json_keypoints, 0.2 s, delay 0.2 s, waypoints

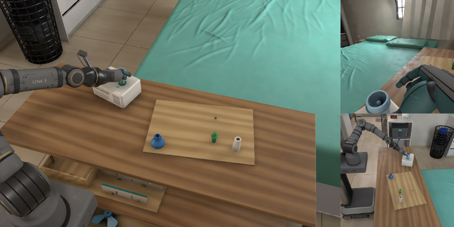R 596 -16 141, 74 14 -66, 19 -98 1, 40, tips 13 4 105, 13 75 106, 5 37 58. Base. Camera -204 -451 882, 65 20 -73, 28 -96 -1
{"arm": {"points": [507.1, -32.2, 220.6, 590.0, 13.4, 140.9, 601.5, -45.3, 141.8], "thumb": [13.2, 3.7, 104.7], "index": [12.5, 74.8, 105.5], "middle": [5.3, 37.4, 57.6]}, "base": [0.0, 0.0, 0.000]}

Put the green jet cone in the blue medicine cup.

{"arm": {"points": [445.6, -129.6, 230.9, 535.8, -115.8, 150.6, 533.4, -155.2, 150.7], "thumb": [12.8, 18.0, 104.6], "index": [12.6, 62.0, 105.6], "middle": [5.3, 36.3, 62.3]}, "base": [0.2, 0.5, -0.001]}
